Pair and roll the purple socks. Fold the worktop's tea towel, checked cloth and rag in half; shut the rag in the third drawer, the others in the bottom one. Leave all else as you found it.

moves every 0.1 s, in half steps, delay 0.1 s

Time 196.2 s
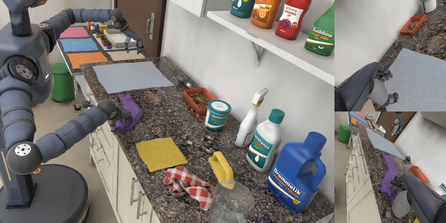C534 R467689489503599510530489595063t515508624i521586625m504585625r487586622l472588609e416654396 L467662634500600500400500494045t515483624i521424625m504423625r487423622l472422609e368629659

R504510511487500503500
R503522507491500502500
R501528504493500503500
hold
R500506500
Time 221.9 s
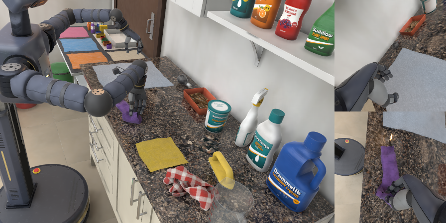C534 R479684506492579439510562578000t516541623i523556626m505555626r487547622l472549609e456630441 L467662634500600500400500494045t515483624i521424625m504423625r487423622l472422609e368630659

R501504513472498504500
R503506515472498504500m500488494
R503510515473498502500
R501512515475498502500
R499510512477498503500
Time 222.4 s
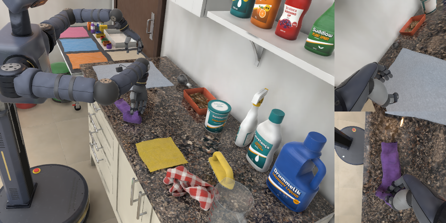C534 R480685510491559420506581558000t516541623i523556626m505554626r487547622l472549609e459629460 L467662634500600500400500494045t515483624i521424625m504423625r487423622l472422609e368630659

R501506506485498501500
hold
hold
R499500498500500500500
hold
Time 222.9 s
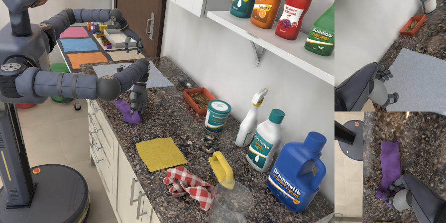C534 R480686510492553416506585553000t516541623i523556626m505554626r487547622l472549609e459629465 L467662634500600500400500495045t515483624i521424625m504423625r487423622l472422609e368630659

R500500502
R500500508
R501500513500498500500
R501500515500496500500
R500498516500494500500
R500500516
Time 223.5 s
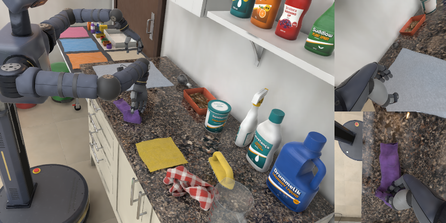C534 R480686513493553416505585553000t516541623i523556626m505554626r487547622l472549609e459630467 L467662634500600500400500494045t515483624i521424625m504423625r487423622l472422609e368630659

R501502515500494500500
R499504514500494500500
R499506512500494500500
R499510512500494500500
R499512512500492500500
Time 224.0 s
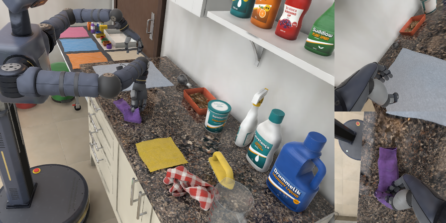C534 R480687517498553415502585553000t516541623i523556626m505554626r487547622l472549609e459631472 L467662634500600500400500494045t515483624i521424625m504423625r487423622l472422609e368630659

R498512510500492500500
R499512506500494500500
hold
hold
R500500500
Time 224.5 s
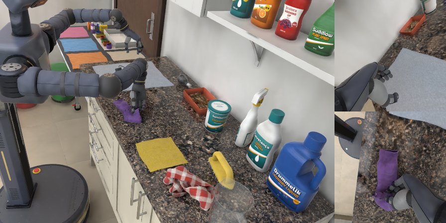C534 R480690519502553415499585553000t516541623i523556626m505554626r487547622l472549609e459632473 L467662634500600500400500494045t515483624i521424625m504423625r487423622l472422609e368630659

hold
R500498500504500501500t504531484m500489495r500501500
R498494500516500500500t502518492i497488495m499497497r499507501l498507501e503494470
R496488499531500501500t500496499i498505499m499510499r499518501l498517502
R499486498537500500500t499482501i498513499m499514500r500520500l500524500
R499490498539500501500t500479501i500516499m500514499r500520500l502518499
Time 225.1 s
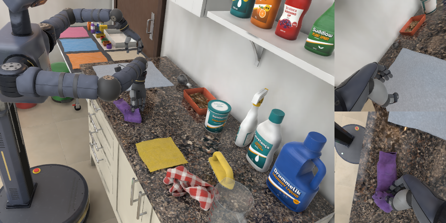C534 R480689519502565424499576565004t515540623i521559626m504559625r486558623l470560610e459631467 L467662634500600500400500495045t515483624i521424625m504423625r487423622l472422609e368629659

R500494498539500501500t500481501i500515499m500512500r501510499
R500496498536500502500t500492500i500506500m500506500r501506499l501504500
R501496496536500502500t500499500l500502500e489514434
R499496494537500500500r500501500
R499498494537500500500
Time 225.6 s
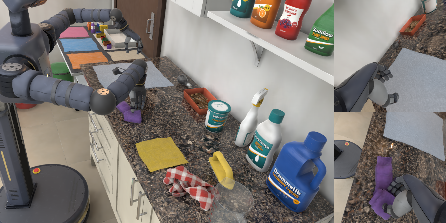C534 R480688520501587451498549587038t515520624i521573625m504573625r488573621l472574609e458634449 L467662634500600500400500494045t515483624i521424625m504423625r487423622l472422609e368629659

R499502494536500502500
R501504494538502503500
R501504494539500501500
R500504492537500500500
R500506492537500500500
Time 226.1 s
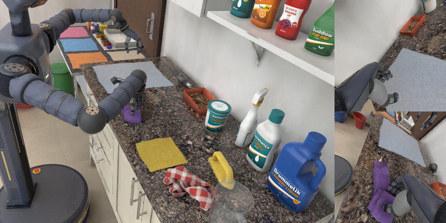C534 R480689520500599484498516599037t515521624i521573625m504573625r487573622l472575609e452643433 L467662634500600500400500495045t515483624i521424625m504423625r487423622l472422609e368630659

R500506492537500500500
R500506490537500500500e464532452
R498504489538500503500e463532456
R500504492534500502500
R501504494520500501500
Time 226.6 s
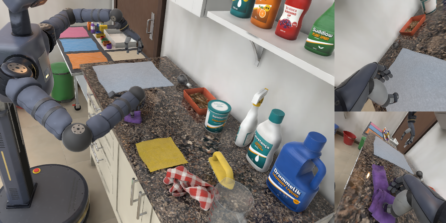C534 R480690519499598522498478598037t515521624i521573625m504573625r487573622l472575609e441654418 L467662634500600500400500494045t515483624i521424625m504423625r487423622l472422609e368629659

R500502498
Rt500500501
hold
R500500500
R500490500504502501500t500499500
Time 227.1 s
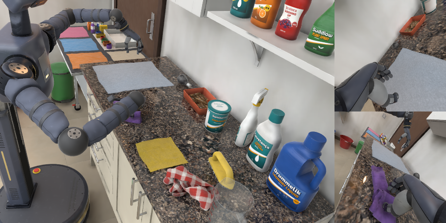C534 R480690518499597524498476597036t515522625i521573625m504573625r487573622l472575609e440654418 L467662634500600500400500494045t515483624i521424625m504423625r487423622l472422609e368629659

R500480498506502499500
R500476498506502499500
R499480498506502499500
R499486494506502499500
R501492486506504499500
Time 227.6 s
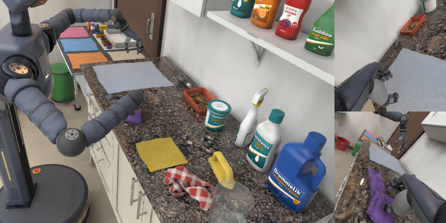C534 R480685518500595530500470595037t515521625i521573625m504573625r487573622l472575609e439654415 L467662634500600500400500494045t515483624i521424625m504423625r487423622l472422609e368629659

R501496478508504502500
R500498475506504501500
R500498475504504499500
R499500477
R499506479500502500500
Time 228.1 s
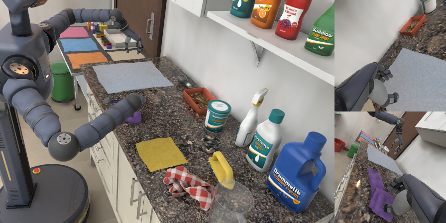C534 R480684512502594534503466594037t515521625i521573625m504573625r487573622l472575609e435655411 L467662634500600500400500494045t515483624i521424625m504423625r487423622l472422609e368629659

R500510482
R500516484498502501500
R499518485
R500512492
hold
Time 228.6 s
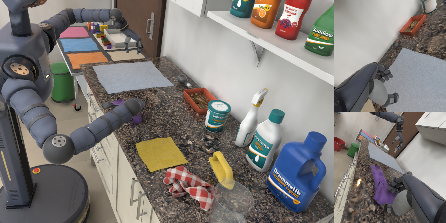C534 R480688508501594533504467594037t515521625i521573625m504573625r487573622l472575609e432655408 L467662634500600500400500494045t515483624i521424625m504423625r487423622l472422609e368629659

hold
R500500500498500500500
R499506496496500499500
R499512494492500500500
R499514496490500500500
R500514500492500500500
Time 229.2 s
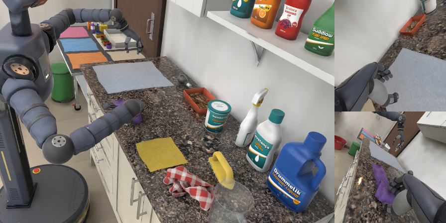C534 R480689507502595530504470595037t515521625i521573625m504573625r487573622l472575609e432655408 L467662634500600500400500494045t515483624i521424625m504423625r487423622l472422609e368629659

R500512502494500501500
R500508502494500501500
R500504502e506490501
hold
hold
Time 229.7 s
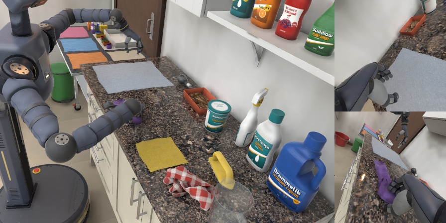C534 R480692507501597524504476597037t515521625i521573625m504573625r487573622l472575609e433653409 L467662634500600500400500494045t515483624i521424625m504423625r487423622l472422609e368630659

hold
R500500500504500501500t500506500i500496500m500495500r500494500l500495500
R501500502508500500500
R501502504510502500500i500496500m500495500r500494500l500495500
R501500504511500498500t500505500i500496500m500495500r500494500l500495500
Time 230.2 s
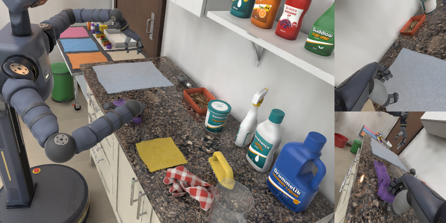C534 R480692508501596529505471596028t515526625i521569625m504568625r487567622l472570609e432655409 L467662634500600500400500494045t515483624i521424625m504423625r487423622l472422609e368629659

R499500504513500499500t500505500i500496500m500495500r500494500l500495500
R499500504516500500500t500505500i500496500m500495500r500494500l500495500
R500502502521500499500t500505500i500496500m500495500r500494500l500495500
R501502502523500499500t500505500i500496500m500495500r500494500l500495500
R500502502523500499500t500505500i500496500m500495500r500494500l501495500
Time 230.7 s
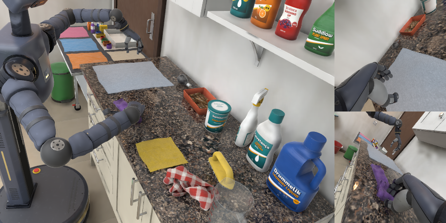C534 R480692509502590544504456590015t515533625i521563625m504561625r487558622l472562609e429660408 L467662634500600500400500494045t515483624i521424625m504423625r487423622l472422609e368629659

R499500504523500499500t500505500i500495500m500495500r500494500l501495500
R499500504521500499500t500506500i500495500m500494500r500494500l500495500
R499502504519500498500t500506500i500495500m500494500r500494500l500495500
R500502500513500499500t500506500i500495500m500494500r500494499l500495500
Rt500508499i500494500m500493499l500495500
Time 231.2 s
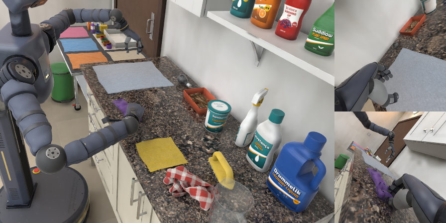C534 R480692511503581559504441581004t515537626i521558626m504555627r487549622l472555609e424667408 L467662634500600500400500494045t515483624i521424625m504423625r487423622l472422609e368630659

R500500500t500509499i500493500m500492499l500495500
Rt500504499i500492499l500496500
Ri500490497m501496498
Rt501520494i499488496m501492496
Rt503535486i498483493m502490494
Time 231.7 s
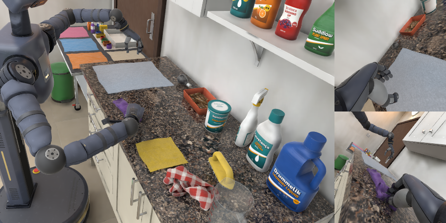C534 R480692511503581559504441580002t515535627i521552626m503551627r487547621l472549609e424667408 L467662634500600500400500494045t515483624i521424625m504423625r487423622l472422609e368629659

Rt505545479i498479490m502487493
hold
Rt506543479
hold
hold
Ri499476489
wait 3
R499492504487498501500
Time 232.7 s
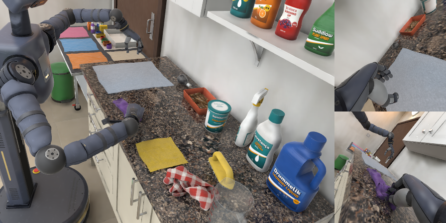C534 R480692511503581559504441580000t516539626i522554627m501550626r487547621l472549609e424667408 L467662634500600500400500494045t515483624i521424625m504423625r487423622l472422609e368629659

R501484506477498503500
R500480508471498501500
R500482508471496499500e535454508
R500482508473496500500
R500484508473496500500
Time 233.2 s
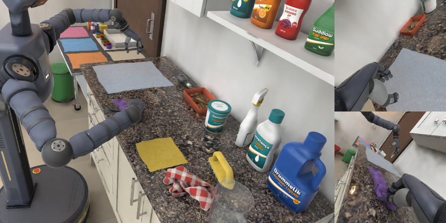C534 R480689512501590543502457590000t516539626i522554627m502549626r487547621l472549609e431659409 L467662634500600500400500494045t515483624i521424625m504423625r487423622l472422609e368630659

R500484510471494499500
R499486512471494499500
R499486512473494500500
R499488512473494500500
R499488512471492499500
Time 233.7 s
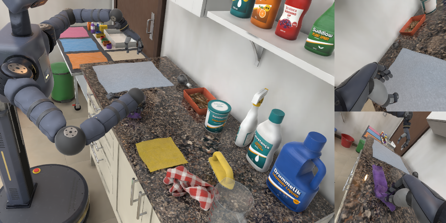C534 R480685513500598519498481598000t516539626i522554627m502549626r487547621l472549609e440650415 L467662634500600500400500494045t515483624i521424625m504423625r487423622l472422609e368630659

R499490514472492497500
R499492514474492498500
R497494514474492498500
R495494513474492498500
R497494514474492496500e526468545
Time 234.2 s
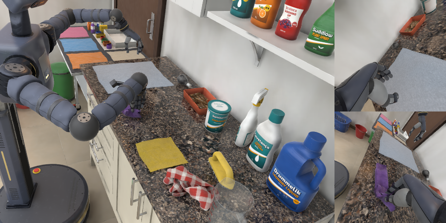C534 R480683516501600491490509599000t516539626i522554627m502549626r487547621l472549609e450642428 L467662634500600500400500494045t515483624i521424625m504423625r487423622l472422609e368630659

R496496516474490496500e523466542
R494496515472490496500
R494498515472490496500
R495498513476490496500
R498500508486494497500
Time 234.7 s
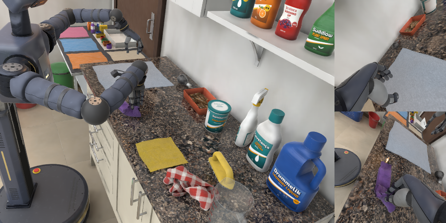C534 R479682519506595469483531593000t516540626i522554627m502549626r487547621l472549609e455635438 L467662634500600500400500494045t515483624i521424625m504423625r487423622l472422609e368629659

hold
hold
R499498498500500500500
hold
hold
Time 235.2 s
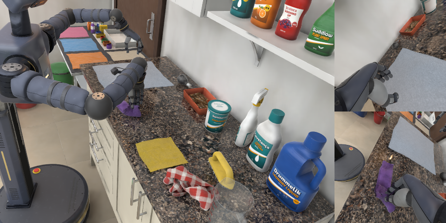C534 R479682519508593464481537591000t516540626i522554627m502549626r487547621l472549609e456634442 L467662634500600500400500494045t515483624i521424625m504423625r487423622l472422609e368629659

hold
R500500500
hold
hold
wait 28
R497500503488496497500
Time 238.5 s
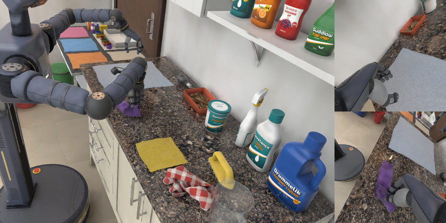C534 R479682520508593464481537591000t516540626i522554627m502549626r487547621l472549609e456634442 L467662634500600500400500494045t515483624i521424625m504423625r487423622l472422609e368629659

R496500509477492495500
R492500515473490494500
R492502515473488494500
R491500512473488492500
R491502512474488490500
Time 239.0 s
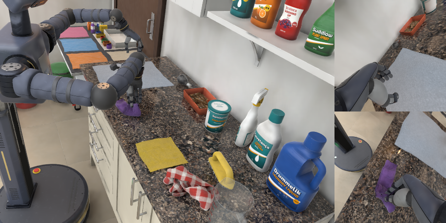C534 R477681522516583446476556579000t516540626i522554627m502549626r487547621l472549609e458630452 L467662634500600500400500494045t515483624i521424625m504423625r487423622l472422609e368629659

R490502514474488490500
R490504516474488490500
R486504517474488490500
R484504517472486487500
R484508517474486488500
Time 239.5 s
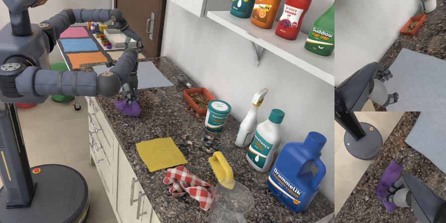C534 R475682525530565430475576560000t516540626i522554627m502549626r487547621l472549609e459626466 L467662634500600500400500494045t515483624i521424625m504423625r487423622l472422609e368629659

R484510517478486491500
R484508515487488495500
R487506513495488497500e497496522
R487508513500490500500e497494512
R487510513500492500500e498498510
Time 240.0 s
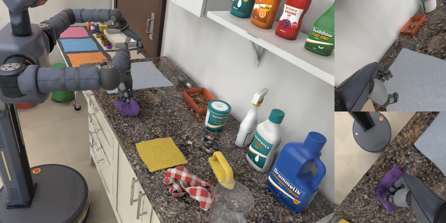C534 R472683529542553427474585546000t516540626i522554627m502548626r487547621l472549609e458625477 L467662634500600500400500494045t515483624i521424625m504423625r487423622l472422609e368629659

R489512512500494500500
R489514512500494500500
R489516510
R490514508500496500500
R495510503
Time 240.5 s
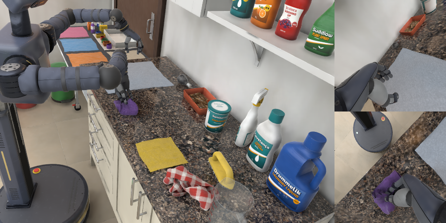C534 R469687532546553429471585544000t516540626i522554627m502548626r487547621l472549609e458627481 L467662634500600500400500494045t515483624i521424625m504423625r487423622l472422609e368630659

hold
R500500500
hold
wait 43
R500500500502500500500
R498496500512500509500t503535483i498481491m503493495r500503501l499502500
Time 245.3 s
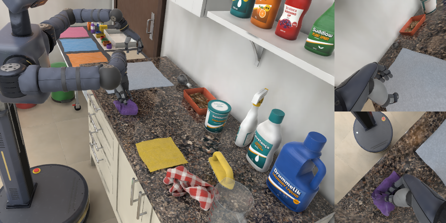C534 R468688533547553430471584545000t516540626i522554627m502548626r487547621l472549609e458627481 L467662634500600500400500494045t515483624i521424625m504423625r487423622l472422609e368630659

R498492500525500516500t501513494i499497497m502506499r500508501l498510501
R498490500532502520500t499489498i500512499m501516500r499518501l499521501
R500490500532504520500t499481499i503515499m501517500r500519500l501523500
R500492502532504522500t498477499i502516499m501515499r501514500l502515499
R500494502530504521500t499485500i501510500m501512500r501509499l502507499
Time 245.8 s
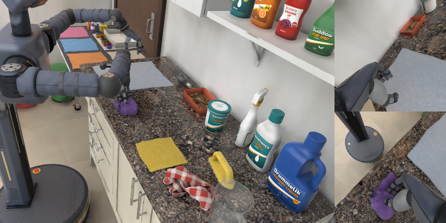C534 R467686534534577447459563566028t515526624i521570626m504567625r487567622l472572610e459631467 L467662634500600500400500495045t515483624i521424625m504423625r487423622l472422609e368630659

R500494498530502519500t500495500i500503500m500506500r500506500
R503496497532502520500
R503498495532504520500t500502500r500502500l500501500
R503500495533504518500t500501500i500499500
R503502495533504518500
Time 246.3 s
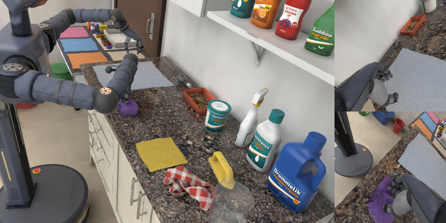C534 R467686534517594472452533581037t515521624i521573626m504573625r487572622l473575609e458639453 L467662634500600500400500494045t515483624i521424625m504423625r487423622l472422609e368630659

R503504495532504520500e487534452
R506504493530504519500
R506506491531502518500
R506506491533502518500
R506504491533504518500
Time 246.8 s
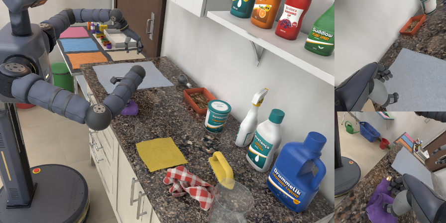C534 R468687534502600498451503587037t515521624i521572626m504573625r488573622l473575609e455647443 L467662634500600500400500494045t515483624i521424625m504423625r487423622l472422609e368629659

R506502491533504518500
R504502491531504518500
R503502495520502511500
hold
hold
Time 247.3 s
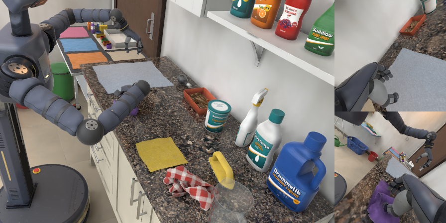C534 R469688533489597522455475586036t515521624i521572626m504573625r488573622l473575609e449658436 L467662634500600500400500494045t515483624i521424625m504423625r487423622l472422609e368629659

hold
hold
hold
R500486498502500500500t500496500i500504500m500504500r500504500l500504500
R500474498503502503500t500494500r500505500
R503472497503504503500t500495500
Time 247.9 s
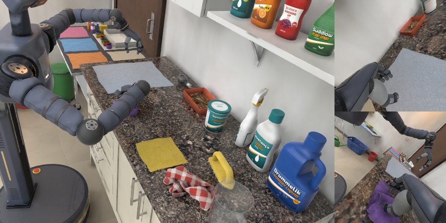C534 R469687533489597522455475586037t515521624i521573626m504573625r488573622l473575610e449657436 L467662634500600500400500494045t515483624i521424625m504423625r487423622l472422609e368629659

R503480495504504501500t500498500
R505486489504504501500e495494485
R506492485505506503500e492496480
R509494479505506503500
R510496474505508503500
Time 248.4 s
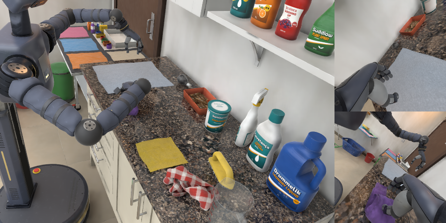C534 R470682530488595527460470587045t515517624i521576626m504577625r487577622l472579610e448656431 L467662634500600500400500494045t515483624i521424625m504423625r487423622l472422609e368629659

R511498472504508501500
R511500472502508500500
R510504476502508500500
R509506479502508500500
R507514481500508500500
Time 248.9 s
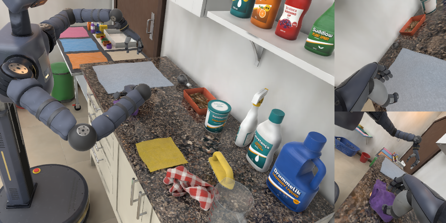C534 R473682524489594531467467588045t515517624i521576626m504577625r487577622l472579610e444657425 L467662634500600500400500494045t515483624i521424625m504423625r487423622l472422609e368629659

R506518483500506500500
R504514491500504500500
hold
R500500500
hold
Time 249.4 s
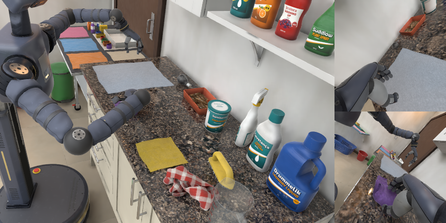C534 R474684521490594531471467590045t515517624i521576626m504577625r487577622l472579610e443658423 L467662634500600500400500494045t515483624i521424625m504423625r487423622l472422609e368629659

R498500500
R500510500498500500500
R502520500496500499500
R502524500494500499500
R500522502492500498500
R500518502492500498500
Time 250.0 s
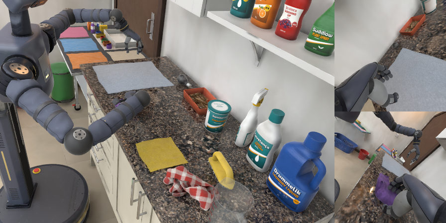C534 R474689521491596527470471591045t515517624i521576626m504577625r487577622l472579610e443659424 L467662634500600500400500494045t515483624i521424625m504423625r487423622l472422609e368629659

R500514502495500497500
R500510502
R497506503
hold
hold
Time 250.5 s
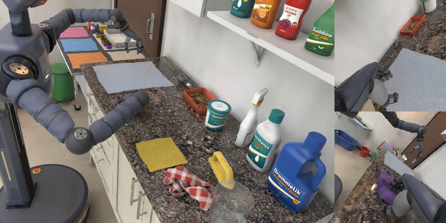C534 R474691521492596525470474592045t515517624i521576626m504577625r487577622l472579610e443659424 L467662634500600500400500494045t515483624i521424625m504423625r487423622l472422609e368629659

hold
R500500502t500504500i500496500m500496500r500497500l500498500
R499502504503500503500t500506500i500494500m500495500r500495500l500496500
R499502504507500504500m500495500r500495500
R499500504508500502500t500505500i500494500m500495500r500495500l500496500
R499500504510500502500t500504500i500494500m500495500r500495500l500496500e497504497
R497500503513500505500t500504500i500494500m500495500r500495500l500496500
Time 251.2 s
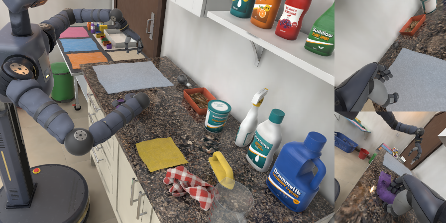C534 R474691523491595530470469590032t515523624i521569626m504570625r488571622l472574610e442661424 L467662634500600500400500494045t515483624i521424625m504423625r487423622l472422609e368629659

R497502503515500506500t500504500i500494500m500495500r500495500l500496500
R499502504517500506500t500504500i500493500m500495500r500495500l500495500
R499500504517500506500t500504500i500493500m500495500r500495500l500495500
R499500504517500506500t500505500i500493499m500495500r500495500l500495500
R500500502518500504500t500505500i500492499m500495500r500495500l500494500
